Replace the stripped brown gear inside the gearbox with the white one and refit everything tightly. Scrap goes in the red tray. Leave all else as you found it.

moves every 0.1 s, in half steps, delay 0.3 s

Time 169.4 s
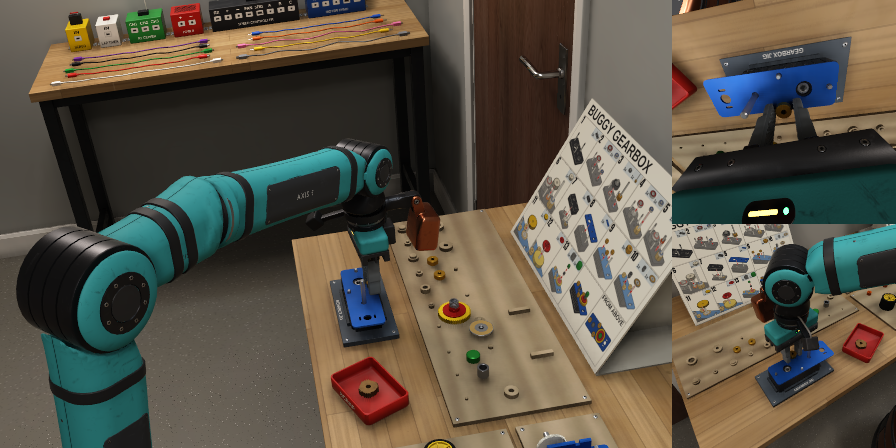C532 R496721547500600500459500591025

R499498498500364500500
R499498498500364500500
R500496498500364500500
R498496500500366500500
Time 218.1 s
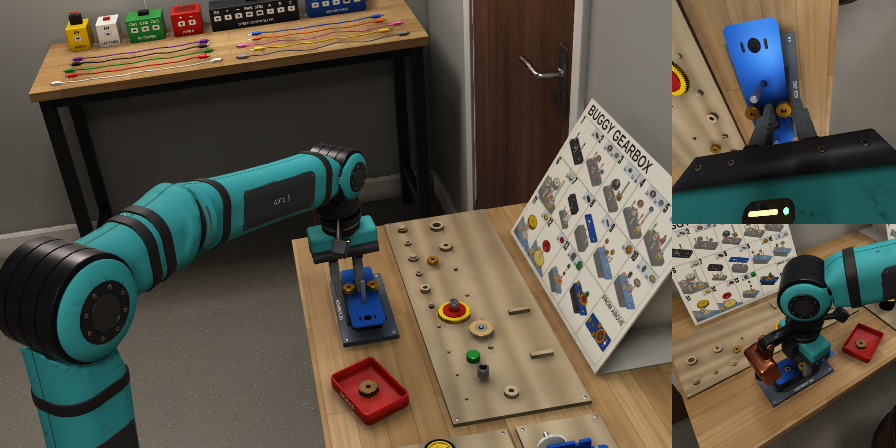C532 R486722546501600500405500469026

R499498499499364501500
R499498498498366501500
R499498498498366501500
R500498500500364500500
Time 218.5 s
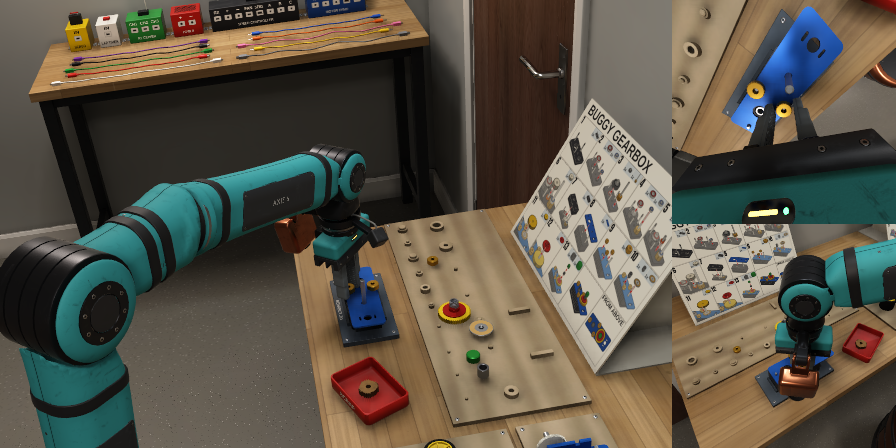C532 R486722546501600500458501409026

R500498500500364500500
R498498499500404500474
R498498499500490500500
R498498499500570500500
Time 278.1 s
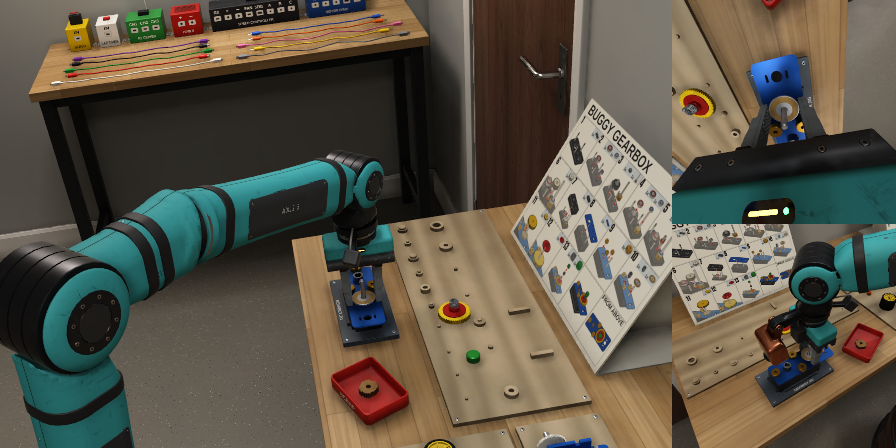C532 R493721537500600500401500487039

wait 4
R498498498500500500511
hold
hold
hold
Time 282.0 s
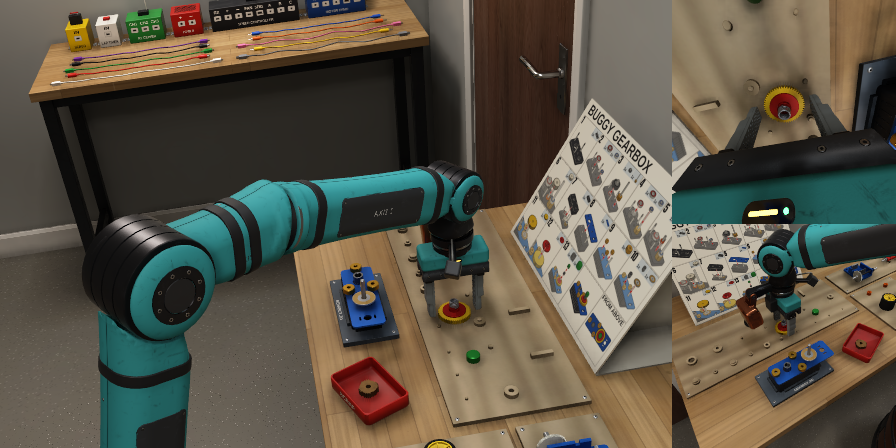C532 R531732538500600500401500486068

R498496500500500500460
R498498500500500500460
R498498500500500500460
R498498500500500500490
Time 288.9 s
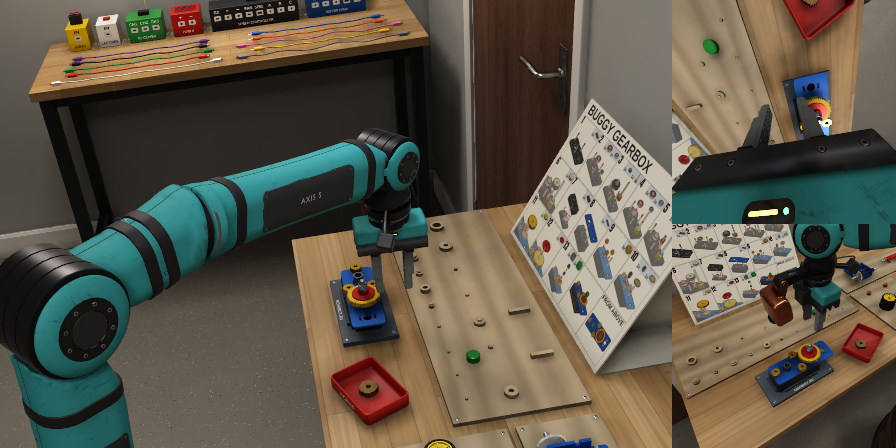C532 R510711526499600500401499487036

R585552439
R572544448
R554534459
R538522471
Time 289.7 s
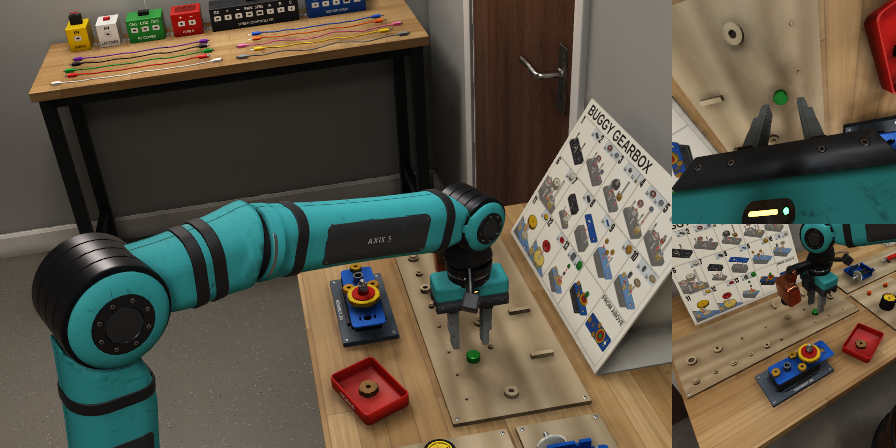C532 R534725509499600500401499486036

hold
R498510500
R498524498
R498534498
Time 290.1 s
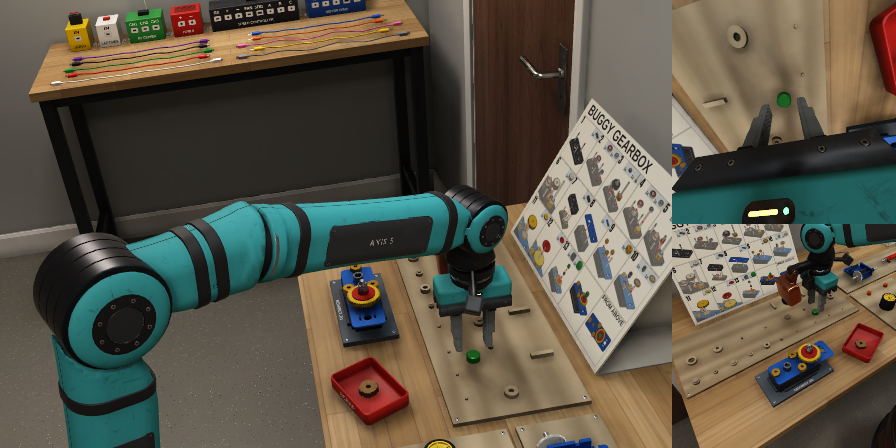C532 R535726509500600500401500486036

R496534497
R496522499
hold
R498500500
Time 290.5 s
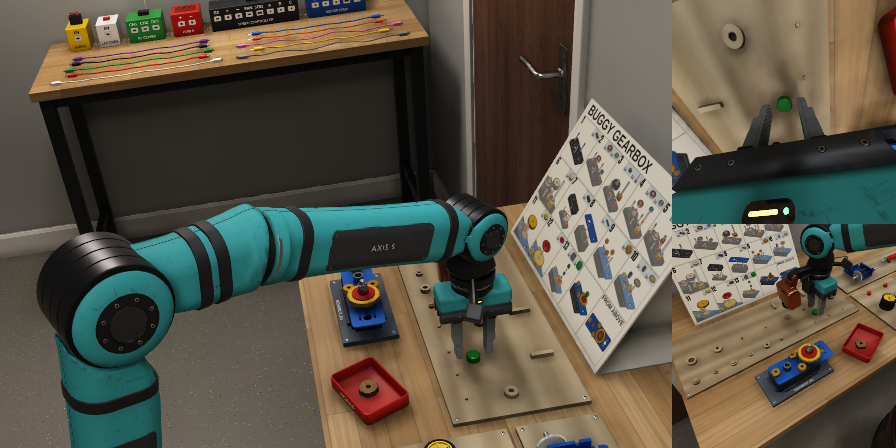C532 R535730509500600500401500486036

hold
hold
R498498500500500500464
hold
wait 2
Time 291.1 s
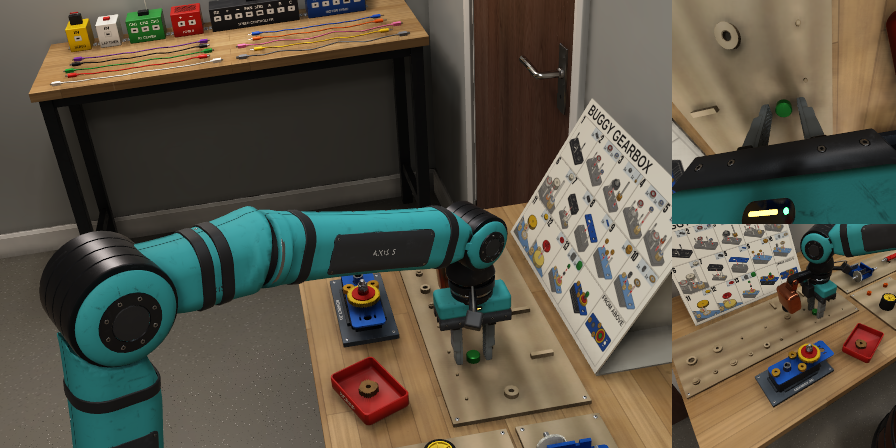C532 R535732509500600500401500486036

R496490499
R494476501
R481456509
R458440526
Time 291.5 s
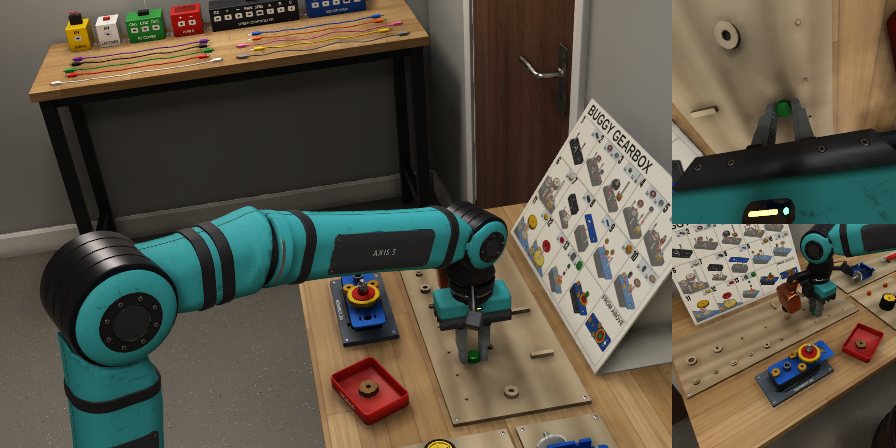C532 R535732509500600500401500486021

R433434543
R416434555
R407438562
R402442565
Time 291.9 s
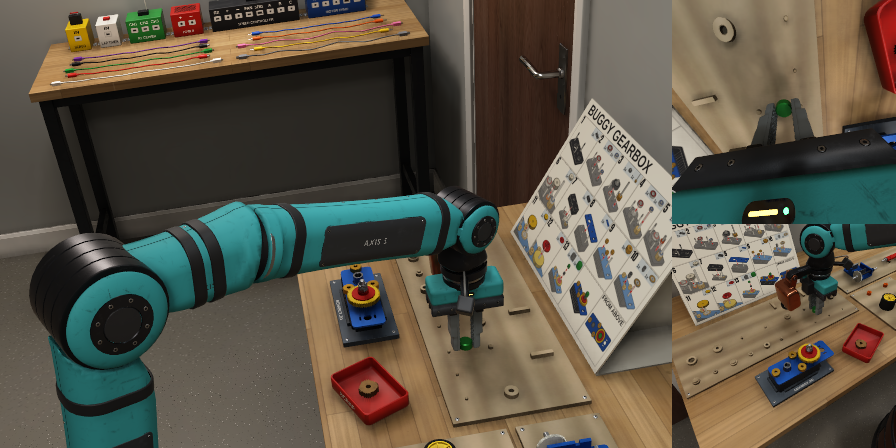C532 R529724512500600500401500486021

R398444566
R398448566
R402456565
R409466560
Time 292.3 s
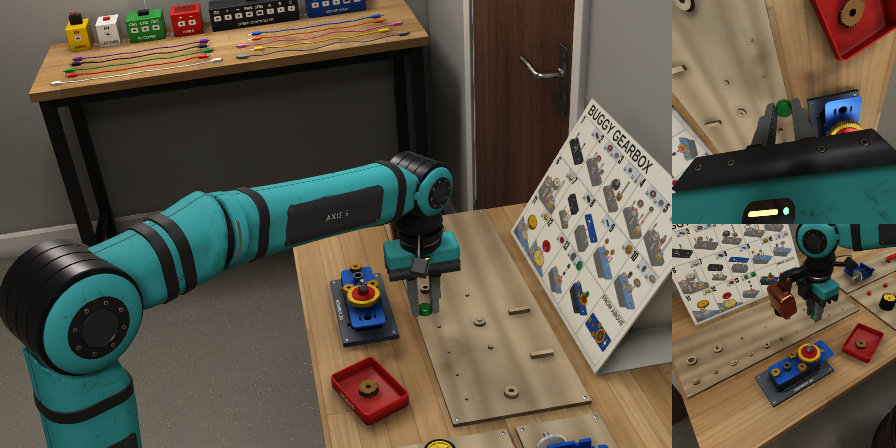C532 R513714524500600499401500486021

R422478550
R440490538
R460496525
R478498513
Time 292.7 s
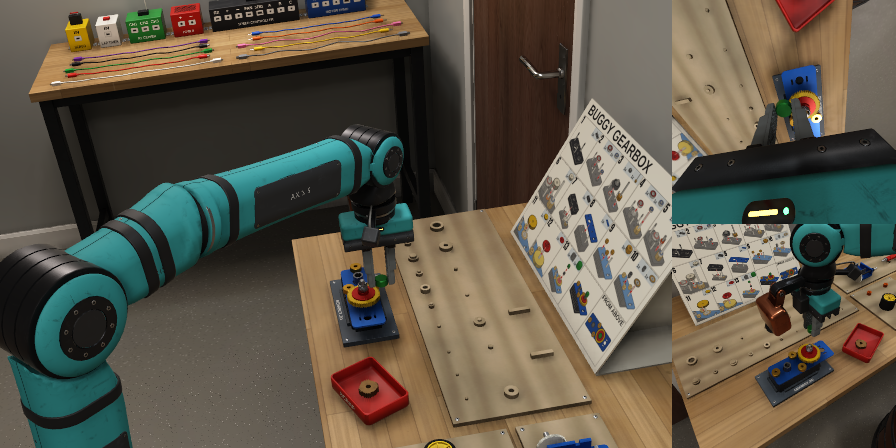C532 R497708534500600499401500486021

hold
hold
R498498498500502500500
hold
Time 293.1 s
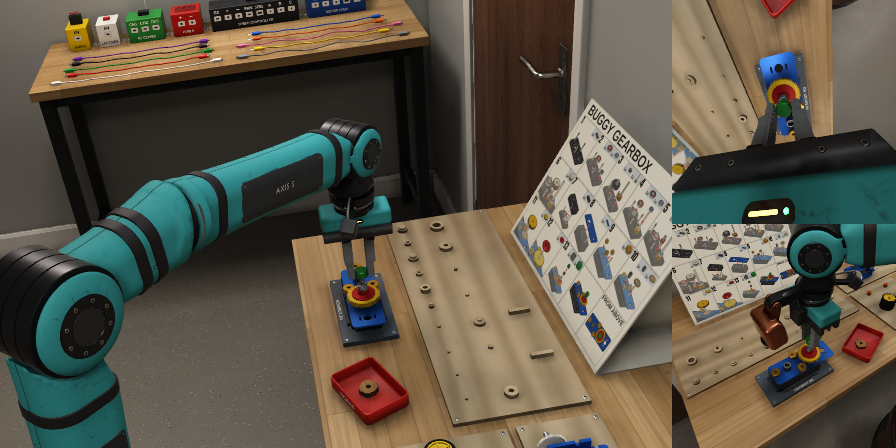C532 R492708538500600500401500486021

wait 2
R500500500
R500504500
R500508500
R500510498
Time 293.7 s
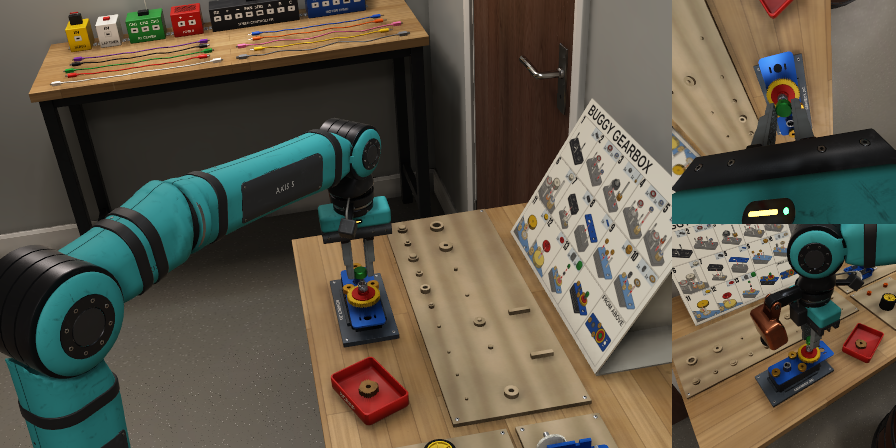C532 R492708537500600500401500487021

R498510498
R498510498
R498510498
R498510498
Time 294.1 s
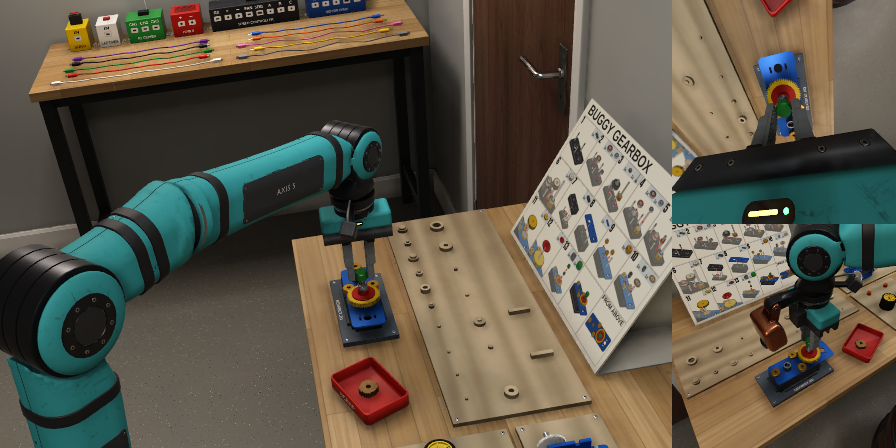C532 R493709538500600500401500487021

R498510498
R498510500
hold
R498498500
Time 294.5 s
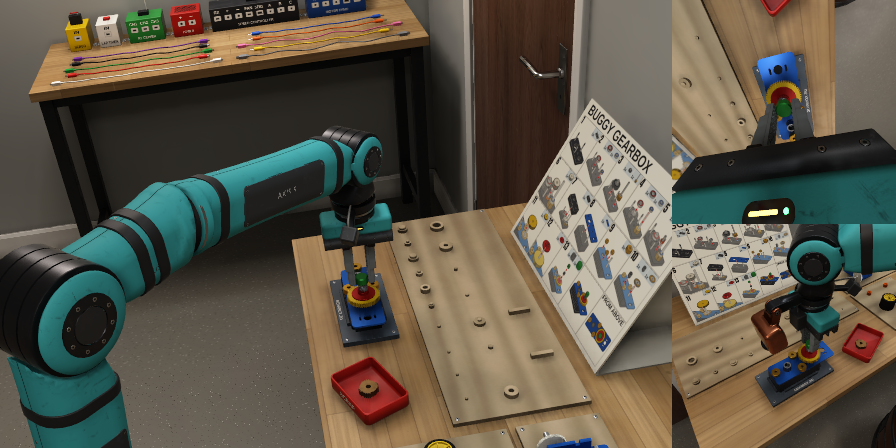C532 R493711538500600500401500487021

hold
hold
hold
hold
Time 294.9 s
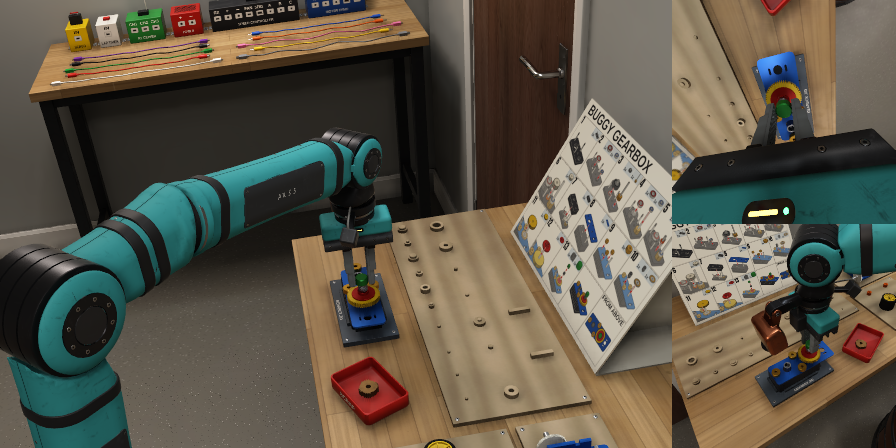C532 R493712538500600500401500487021

hold
R500496498500500500513
hold
hold
hold
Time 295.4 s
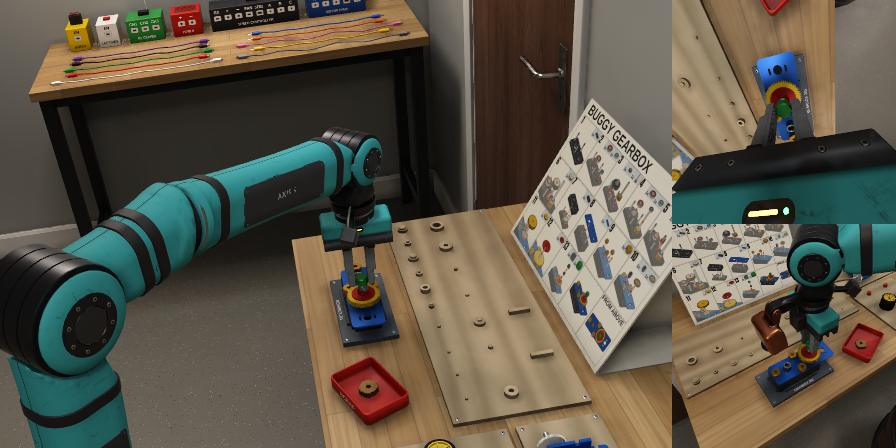C532 R492712538500600500401500487021

hold
R498490500
R498482500
R498476498
R498478498
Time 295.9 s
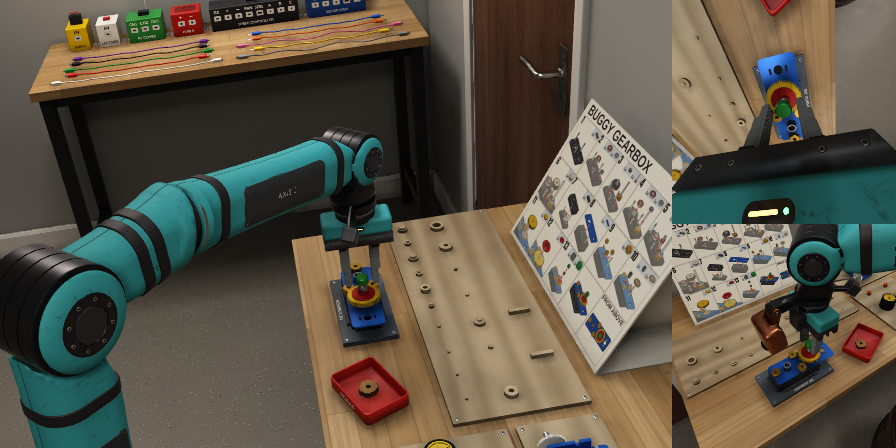C532 R493711538500600499401500487034

R498484498
hold
hold
R498498498502500500466
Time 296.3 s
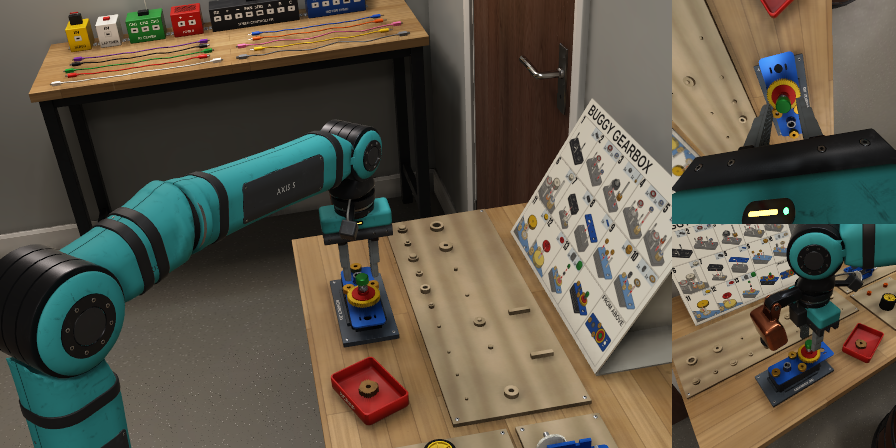C532 R493708538500600499401500487034

hold
hold
hold
hold
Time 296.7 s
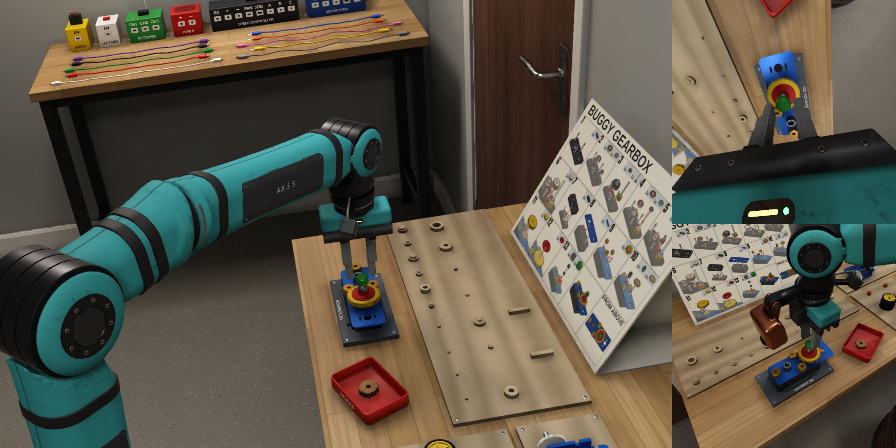C532 R493708538500600500401500487015

R498502500
R498506500
R498510500
R500512498
R498514498
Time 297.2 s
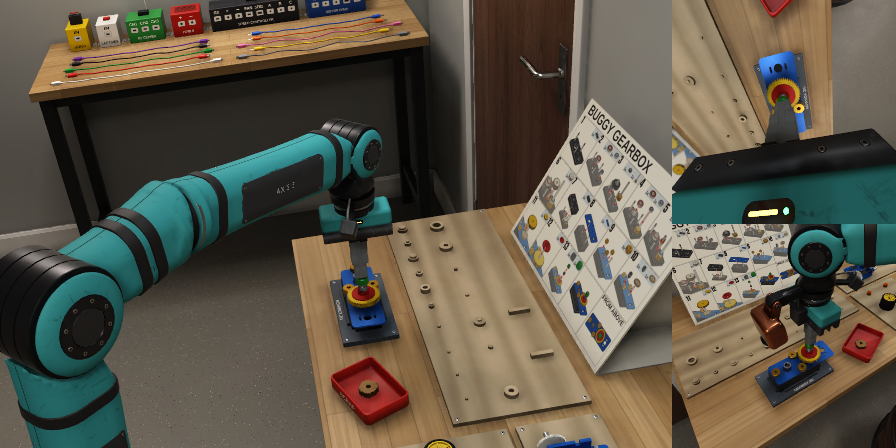C532 R493708538500600500401500487000

R498518498
hold
R500514498498500500500
R500502500
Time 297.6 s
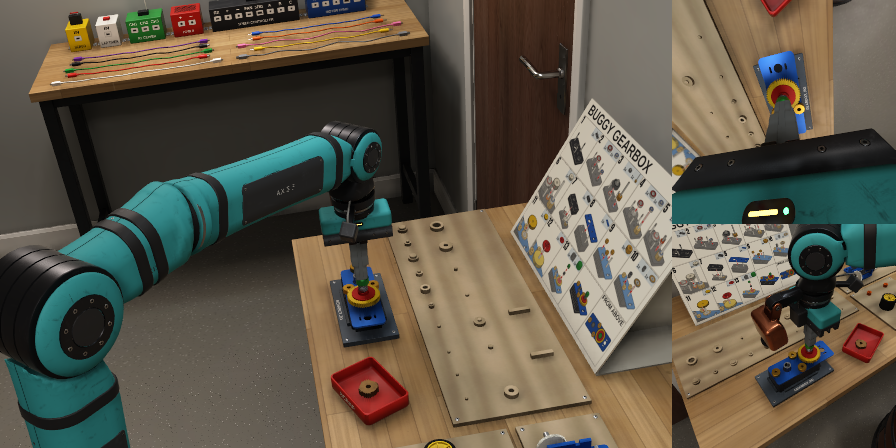C532 R493709538500600501401500487000

R500488500
R498486498
hold
hold
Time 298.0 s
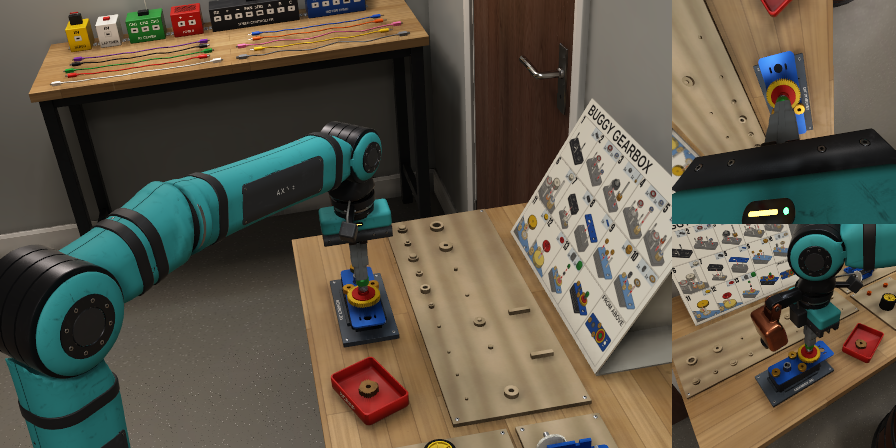C532 R493709538500600500401500487000

hold
hold
R500482500
R498464500
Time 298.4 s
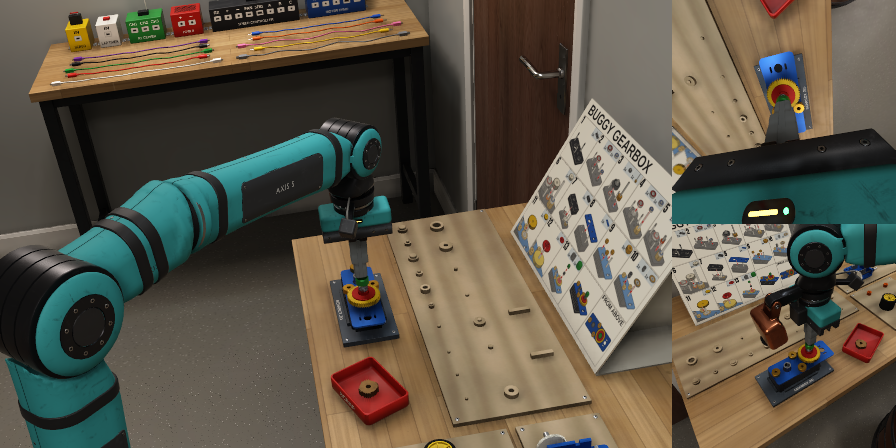C532 R493707537500600500401500487000

R498434498
R498408498500500500540
R498398498500500500540
R498402500500500500540
R498422500500500500526
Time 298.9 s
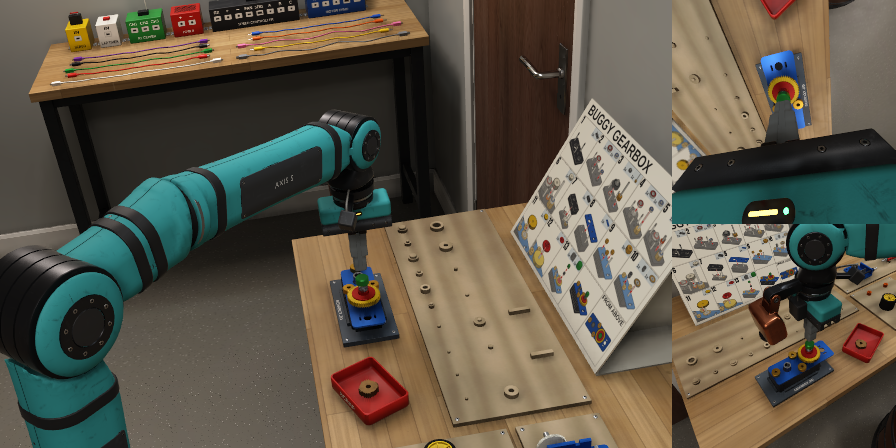C532 R493703538500600500401500487000

R498442498
R498466498
hold
hold
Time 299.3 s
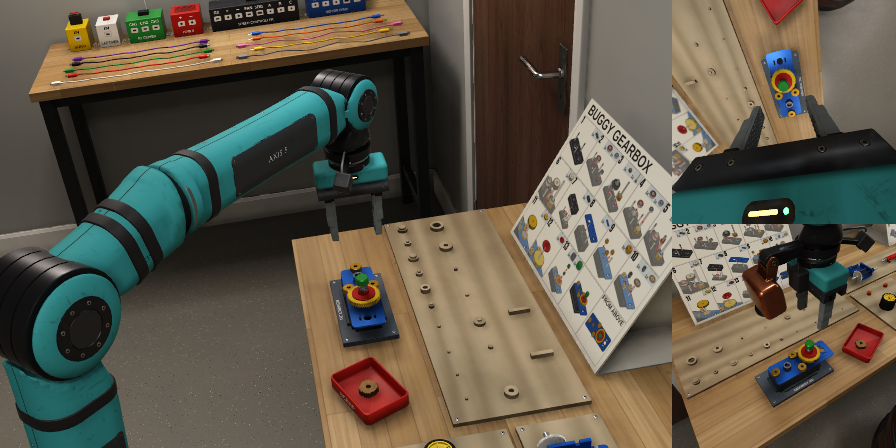C532 R493686538500600500401500487059

hold
hold
hold
hold
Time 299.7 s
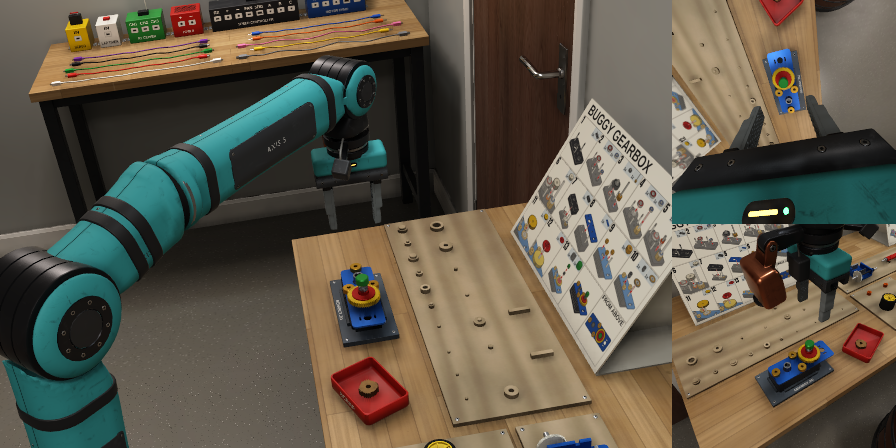C532 R493682538500600500401500487059

hold
hold
hold
hold
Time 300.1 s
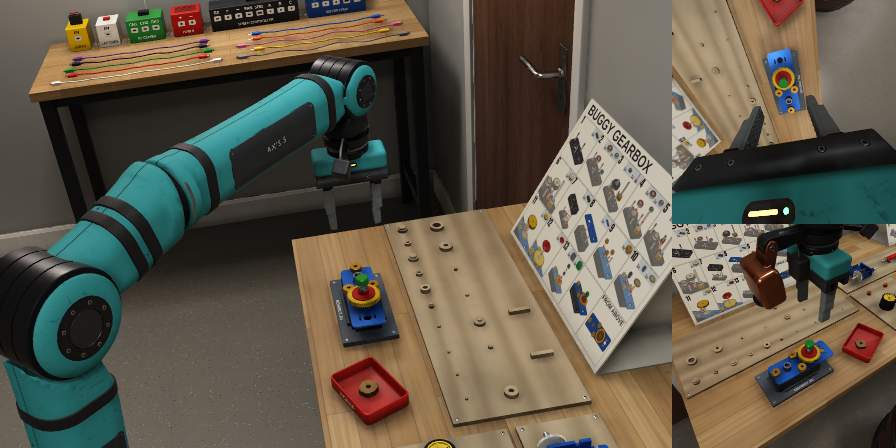C532 R493682537500600500401500487059

hold
hold
hold
hold
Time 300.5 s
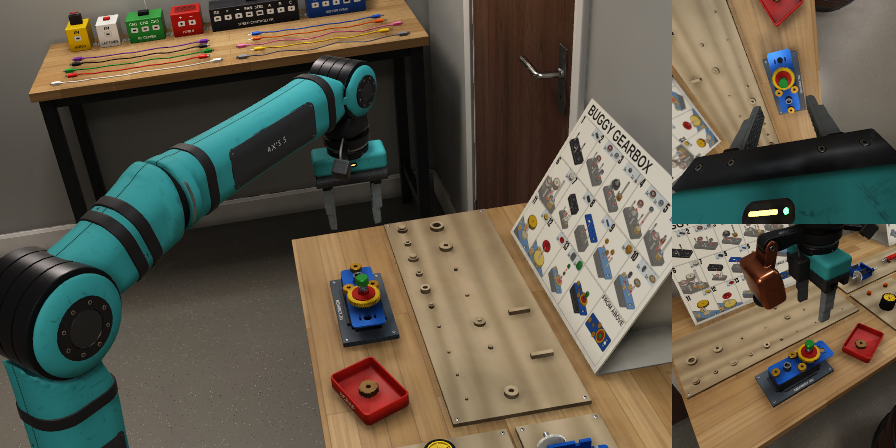C532 R493682537500600500401500487059

done
